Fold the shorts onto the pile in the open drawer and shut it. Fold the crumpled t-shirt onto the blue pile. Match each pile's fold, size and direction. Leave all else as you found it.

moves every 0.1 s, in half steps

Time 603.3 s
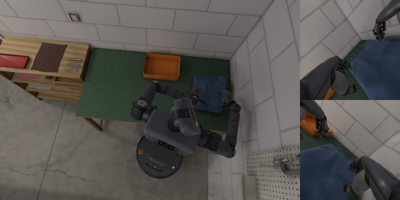C569 R653854389497596527493473596045t515517625i521577625m504577625r488577621l472579609e641828278 L604852399512596524457527414045t515483624i521423626m504423625r487423622l473421610e511811394

R501470553495500499500 L504470554497500502500e496472524
R503470552495502499500 L503470552497500502500e497470523
R504468549495502499500 L505470551495500503500
R501466548492500498500 L504470549491500505500
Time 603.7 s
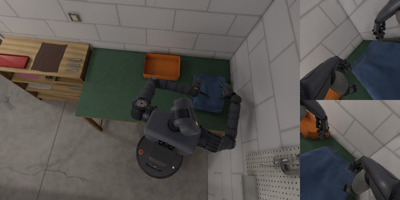C569 R653847401498598522494478597045t515517625i521577625m504577625r488577621l472579609e643826292 L605845411510597521457523413045t515483624i521423626m504423625r487423622l473421610e510805398

R503462547490500499500 L503466547489500504500
R505460546490500499500 L503464545490500503500
R505464539490500499500 L503468540491500505500
R503468533490500499500 L503472533493500504500
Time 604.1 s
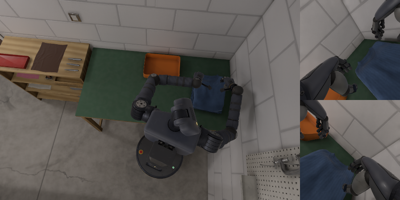C569 R654839410499599514494486599045t515517625i521577625m504577625r488577621l472579609e645820306 L606838421506599513456514411045t515483624i521423626m504423625r487423622l473421610e511800401

R503474524493500500500 L502478522494500501500
R502482515 L502484515497500502500
R501490506499500498500 L500492507498500501500
hold
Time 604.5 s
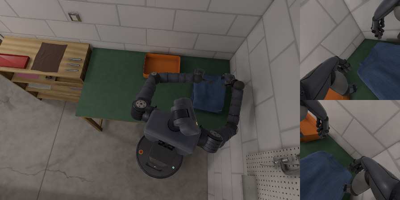C569 R655835414499599510493490599045t515517625i521577625m504577625r488577621l472579609e646817312 L606835424504599509456510411045t515483624i521423626m504423625r487423622l473421610e512797402

hold
L500500500
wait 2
B497500501
B489500504
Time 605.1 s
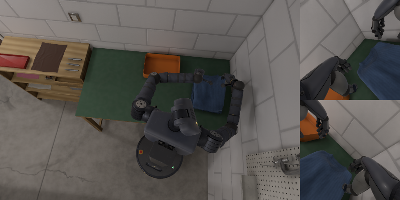C569 R655835414500599510493490599045t515517625i521577625m504577625r488577621l472579609e646817312 L606835424505599509456510411045t515483624i521423626m504423625r487423622l473421610e512797402

B478500507
B467500511
B456499514
B448499517
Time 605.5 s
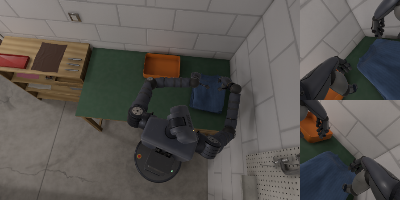C569 R645835405499599510490490599045t515517625i521577625m504577625r488577621l472579609e639817303 L596835414504599509459510409045t515483624i521423626m504423625r487423622l473421610e502797389

B442499517
B438499518
B436499519
B437499519
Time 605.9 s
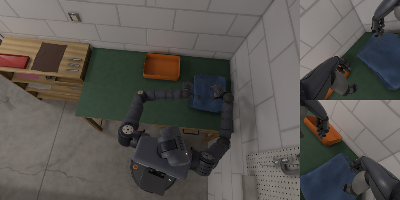C569 R628835387499599510485490598045t515517625i521577625m504577625r488577621l472579609e628817284 L578835392504599510464510407045t515483624i521423626m504423625r487423622l473421610e486797362

B439499519
B444499517
B451499515
B460499512
